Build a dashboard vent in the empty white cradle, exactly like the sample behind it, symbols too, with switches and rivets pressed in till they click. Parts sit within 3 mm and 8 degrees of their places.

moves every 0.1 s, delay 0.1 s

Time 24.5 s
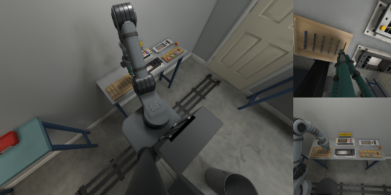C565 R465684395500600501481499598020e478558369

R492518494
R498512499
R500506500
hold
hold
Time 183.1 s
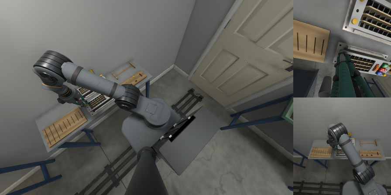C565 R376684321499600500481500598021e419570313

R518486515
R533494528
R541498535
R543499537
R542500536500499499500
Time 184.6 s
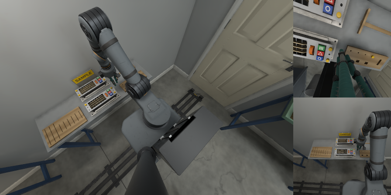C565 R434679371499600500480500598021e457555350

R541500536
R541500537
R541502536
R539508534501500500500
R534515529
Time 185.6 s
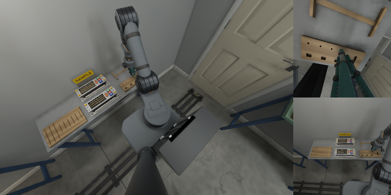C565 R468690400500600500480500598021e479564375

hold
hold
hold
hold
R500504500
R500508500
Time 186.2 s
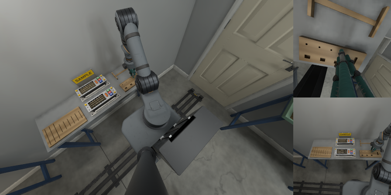C565 R468692400500600501480499598021e479565375

R500508500
R500506500500500500479
R500504500
R500502500
hold
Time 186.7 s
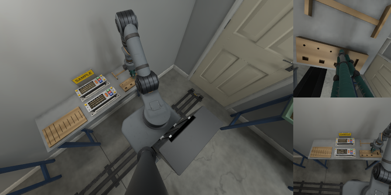C565 R468695400500600501480499598015e478568377

hold
hold
R500499500
R500492500
R499482499
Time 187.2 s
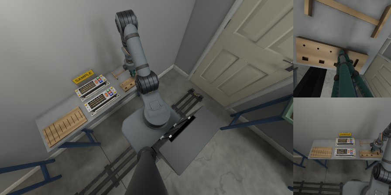C565 R468695400500600501480499598013e478568377

R496468495
R490458489
R480463478
R470475468
R464489462
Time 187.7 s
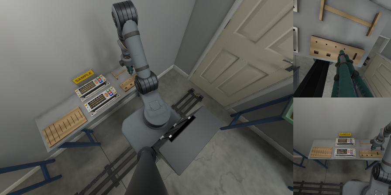C565 R463679395499600501480499598013e478555366

R463497460
R463500459
R463500460499500500500
R463500460
R463500460
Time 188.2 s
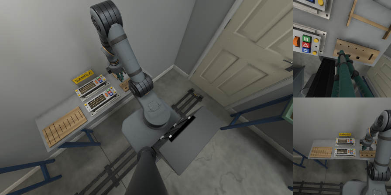C565 R444676374500600501480499598013e464551351

R463500459
R463500460
R462500459
R463500460
R463500460e474503470
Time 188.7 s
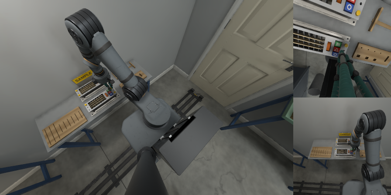C565 R425676354500600501480499598013e449551336

R463500461e474504470
R463500460e476505470
R463500460
R464500461
R465500462
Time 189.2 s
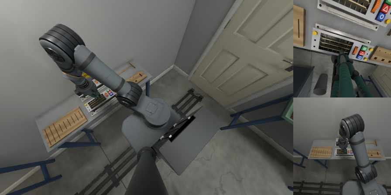C565 R405676332500600500480500598013e436554319

R469500466499500501500
R474501472
R480504479
R485507485
R491508491
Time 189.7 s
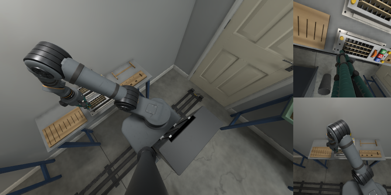C565 R389676314500600500480500598013e427558307

R497507497
R500504500
hold
hold
hold
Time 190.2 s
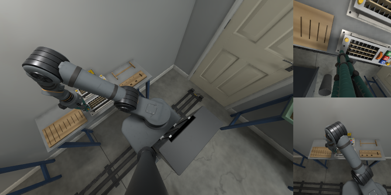C565 R386679310499600499480501598013e424561306

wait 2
R500502500
R500503500
R499504500
R500504500
R500503500
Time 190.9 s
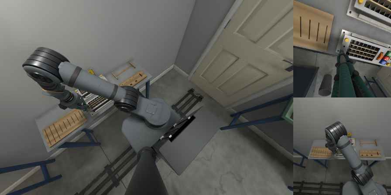C565 R386681310499600499480500598013e423561306

R501503500
R500504500
R500504500
R499504500
R500503500
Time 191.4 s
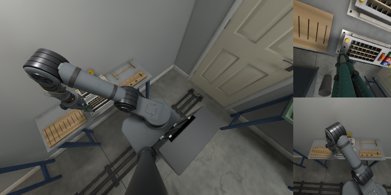C565 R386682310500600499480501598013e422563306

hold
R500500501500501499500
hold
R500500500
hold
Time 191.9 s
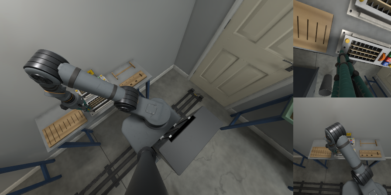C565 R386683310500600499481501598013e422563306

R500502500
R500505500
R500507500
R500507500
R500508500
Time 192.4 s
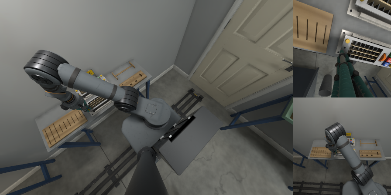C565 R385684310500600500481500598013e421564306

hold
R500506500500500500510
R500503500500500500508
R500500500
hold
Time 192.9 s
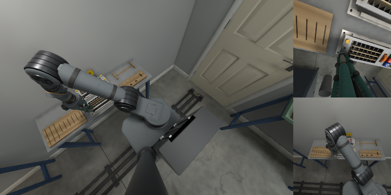C565 R386685310500600500481500598019e421564306

R501497500
hold
hold
hold
hold
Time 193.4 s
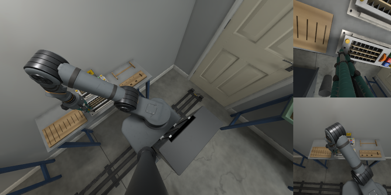C565 R386684310500600500481500598021e422564306

R500493500
R500485499500500500540
R502473497500500500540
R505463494500500500540
R510460488500500499540
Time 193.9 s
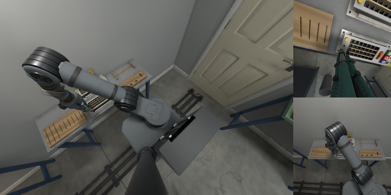C565 R386678310499600500481500598026e425559305

R515463484500500499540
R515469483500500499540
R513476485500500499539
R509485490
R505491494
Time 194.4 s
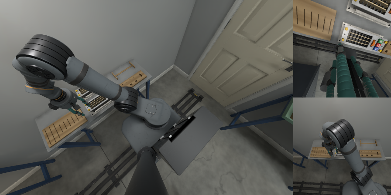C565 R392659303499600500481500598069e438548300

R502496497
hold
hold
hold
hold
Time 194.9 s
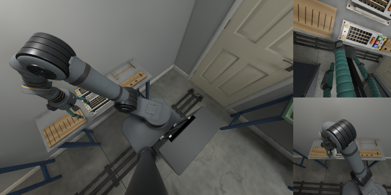C565 R394657301500600500481500598090e440547299

hold
hold
hold
hold
hold
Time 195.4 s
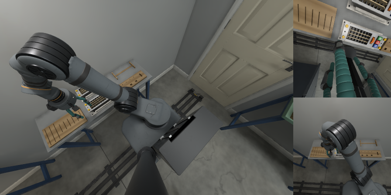C565 R394657301500600500481500598090e440547299

done
